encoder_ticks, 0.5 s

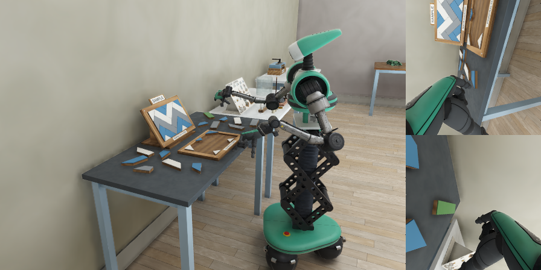R joints 37 25 -18 83 -30 -86 8, 579 -449 153, -18 -76 -62, 94 -32 12, 72, tips 15 -12 123, 15 106 124, 6 44 75, -10 40 67, -21 39 59. L joints -27 18 35 137 33 -64 -53, 360 436 112, 33 55 -76, -86 51 0, 72, tips 15 12 123, 15 -105 124, 6 -43 74, -10 -40 66, -22 -39 60. Torso joints 324. Base. Camera 278 1945 773, 18 -92 -35, -98 -18 -3
2468,2328,1848,2989,1707,1070,2137,72,15,-12,123,15,106,124,6,44,75,-10,40,67,-21,39,59,1746,2256,2445,3612,2428,1322,1440,72,15,12,123,15,-105,124,6,-43,74,-10,-40,66,-22,-39,60,324,0,0,2048

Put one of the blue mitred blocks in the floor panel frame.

2494,2314,1854,2948,1819,982,2231,72,15,-12,123,15,106,124,6,43,75,-10,40,66,-21,39,59,1747,2257,2446,3613,2429,1321,1441,72,15,12,123,15,-106,124,6,-43,74,-10,-40,66,-21,-39,60,324,0,0,2048
